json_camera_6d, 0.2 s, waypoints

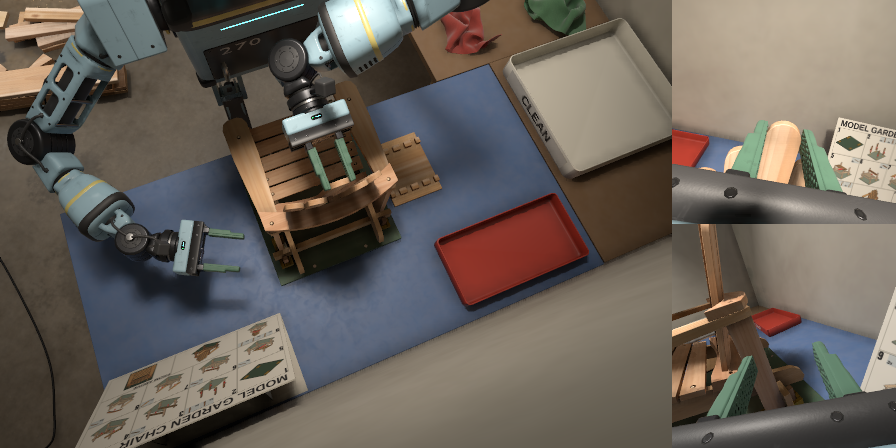R -214 61 952, 99 10 8, -8 96 -25, 60. L 3 -76 756, 36 93 2, -92 36 -13, 35. Base. Camera 1112, 3 -28 -96
{"right": {"position": [-0.214, 0.061, 0.952], "rotation": [0.103, -0.244, -0.964, -0.078, 0.964, -0.252], "gripper": 0.060}, "left": {"position": [0.003, -0.076, 0.756], "rotation": [0.129, -0.029, -0.991, -0.924, 0.360, -0.131], "gripper": 0.035}, "base": [0.000, 0.000, 0.000]}

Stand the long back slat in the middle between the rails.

{"right": {"position": [-0.214, 0.061, 0.952], "rotation": [0.103, -0.244, -0.964, -0.078, 0.965, -0.252], "gripper": 0.060}, "left": {"position": [0.006, -0.067, 0.757], "rotation": [0.129, -0.029, -0.991, -0.924, 0.360, -0.131], "gripper": 0.001}, "base": [0.000, 0.000, 0.000]}
